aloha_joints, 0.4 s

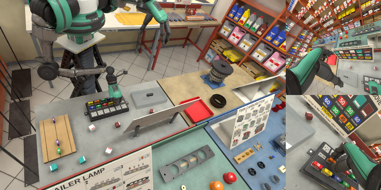R joints 0 22 -41 109 -21 -86 73, 375 -137 52, 0 -5 -100, 87 -50 3, 6, tips 15 33 124, 22 56 125, 4 54 125, -10 43 56, -22 42 51. L joints 97 0 -59 76 52 -108 61, 491 -85 554, 0 0 -100, -100 0 0, 96, tips 15 12 123, 21 -106 124, 4 -106 125, -13 -107 122, -28 -104 102. Torso joints 441. Base. Camera 710 -685 871, -20 64 -74, 86 48 19
[1.693, 0.005, -1.028, 1.333, 0.899, -1.890, 1.068, 1.00, 0.015, 0.012, 0.123, 0.021, -0.106, 0.124, 0.004, -0.106, 0.125, -0.013, -0.107, 0.122, -0.028, -0.104, 0.102, 0.008, 0.382, -0.713, 1.902, -0.367, -1.493, 1.282, 0.07, 0.015, 0.033, 0.124, 0.022, 0.056, 0.125, 0.004, 0.054, 0.125, -0.010, 0.043, 0.056, -0.022, 0.042, 0.051, 0.441, 0.000, 0.000, 0.000]

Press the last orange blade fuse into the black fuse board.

[1.693, 0.004, -1.029, 1.331, 0.899, -1.890, 1.067, 1.00, 0.015, 0.012, 0.123, 0.021, -0.106, 0.124, 0.004, -0.106, 0.125, -0.013, -0.107, 0.122, -0.028, -0.104, 0.102, -0.022, 0.417, -0.662, 1.998, -0.308, -1.516, 1.259, 0.28, 0.015, 0.023, 0.124, 0.024, 0.068, 0.125, 0.005, 0.068, 0.125, -0.010, 0.043, 0.059, -0.022, 0.042, 0.054, 0.441, 0.000, 0.000, 0.000]
